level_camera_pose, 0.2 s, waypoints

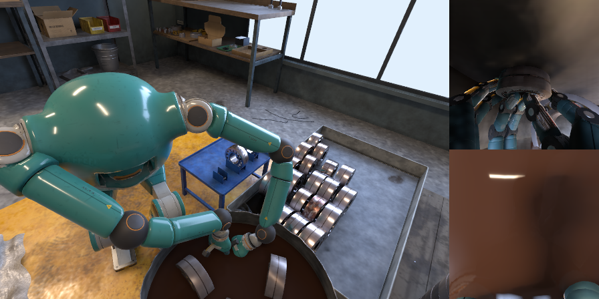R 23 893 490, 1 100 0, -78 1 62, 0, tips 0 -9 144, 12 8 145, -12 8 146. L 18 905 490, -70 71 -4, 8 1 -100, 71, tips 0 44 145, 12 -45 146, -12 -42 147. Base. Camera 1114, 3 60 80, 100 -5 0
R506723373501600500422501562000t500500500i500500500m500500500 L505726373430571496508501400071t500500500i500500500m500500500 B500500500

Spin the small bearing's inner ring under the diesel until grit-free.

R505725372500600499451501587031t500485504i500513504m500520505 L505726373429571496507501400056t500454484i500540491m500538490
